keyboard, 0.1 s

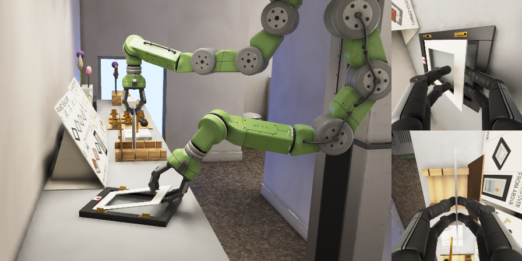R -239 323 1711, 0 100 -1, -98 0 -20, 0, tips 18 -6 145, 18 6 146, -18 6 146, -18 -6 146. L -83 453 1160, -58 81 11, 79 59 -16, 21, tips 18 19 146, 18 -19 147, -18 -19 146, -18 19 146. Base. Camera 510, 1 23 97, 100 -4 0

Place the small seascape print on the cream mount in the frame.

R> r8 s4 k2 e3 l1 L> d2 f4 s1 l1 x1
